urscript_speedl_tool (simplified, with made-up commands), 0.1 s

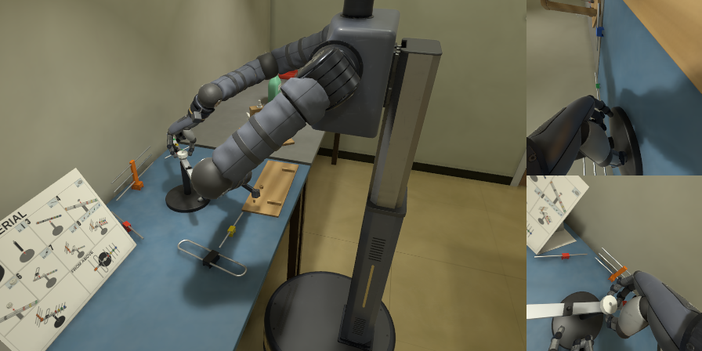R -263 609 1064, 0 100 0, -99 0 10, 22, tips 12 25 123, 26 68 126, 5 57 122, -10 43 56, -22 42 51. L -209 767 1061, -74 67 -4, 6 1 -100, 47, tips 10 -5 124, 12 -89 125, 6 -44 69, -10 -40 61, -21 -40 55. Camera 792, 0 55 84, 100 0 0

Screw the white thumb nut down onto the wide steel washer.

right: speedl(in_tool([0.006, 0.001, -0.006, -0.04, 0.01, -0.34]), a=5)
right: rq_move(152)
right: set_thumb([0.017, -0.086, 0.006])
right: set_index([-0.011, 0.088, -0.006])
right: set_middle([0.000, 0.134, 0.019])
right: set_ring([0.001, -0.023, 0.042])
right: set_little([0.003, -0.012, 0.013])
left: speedl(in_tool([0.000, 0.000, 0.000, 0.00, 0.00, 0.00]), a=5)
left: rq_move(170)
left: set_thumb([0.000, -0.010, 0.000])
left: set_index([0.000, 0.000, 0.000])
left: set_middle([0.000, 0.000, 0.000])
left: set_ring([0.000, 0.000, 0.000])
left: set_little([0.000, 0.000, 0.000])
